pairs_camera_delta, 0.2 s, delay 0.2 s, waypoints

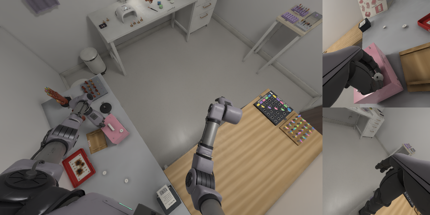R 337 7 788, 0 36 93, 38 -86 33, 96, tips 15 -12 123, 26 105 124, 5 106 125, -16 106 122, -40 102 103. L -444 120 941, 0 35 94, -73 -64 24, 16, tips 14 -31 124, 22 -62 125, 5 -61 125, -12 -43 55, -28 -40 51. Base. Camera 1052, 0 -36 -93

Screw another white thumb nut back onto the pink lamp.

R: position x=+0 y=+0 z=+0 rotation rx=+0.0 ry=-0.1 rz=+0.0 | L: position x=+1 y=+0 z=-1 rotation rx=-0.5 ry=+8.6 rz=+23.7 grip=-14 thumb thumb_x=+0 thumb_y=-13 thumb_z=-4 index index_x=-1 index_y=+7 index_z=-2 middle middle_x=+0 middle_y=+5 middle_z=-2 ring ring_x=+0 ring_y=+0 ring_z=+0 little little_x=+0 little_y=+1 little_z=+1 | base forward=+0 left=+0 turn_left=+0.0
